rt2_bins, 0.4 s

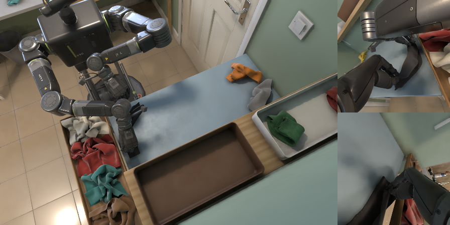R 657 4 53, 2 -31 -95, 100 1 2, 0, tips 15 40 125, 22 51 126, 5 49 126, -12 47 122, -28 49 109. L 448 57 119, 13 4 -99, -95 -29 -14, 0, tips 15 -37 124, 22 -50 126, 4 -49 126, -13 -47 121, -27 -49 109. Base. Camera 977 85 1043, -37 15 -92, 44 90 -3

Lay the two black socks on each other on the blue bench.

0 127 127 126 128 128 128 255 128 128 128 128 128 128 128 128 128 128 128 128 128 128 128 123 120 125 128 128 129 255 128 128 128 128 128 128 128 128 128 128 128 128 128 128 128 128 128 128
